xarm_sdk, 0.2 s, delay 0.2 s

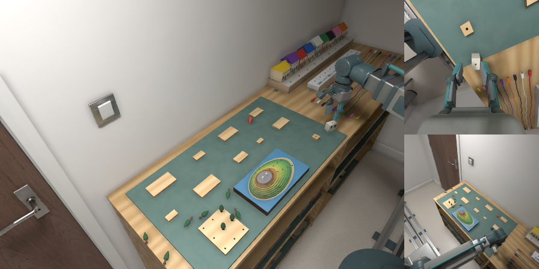R 542 -151 951, 0 1 -100, 91 -41 0, 38. Base. Camera 247 843 1696, 56 -47 -68, -69 -72 -7
arm.set_servo_cartesian([542.2, -151.3, 951.2, -179.8, -0.5, 65.8])
arm.set_gripper_position(333)
base.move(0.0, 0.0, 0.0)

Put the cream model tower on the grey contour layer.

arm.set_servo_cartesian([541.9, -183.6, 921.8, -180.0, -0.1, 64.6])
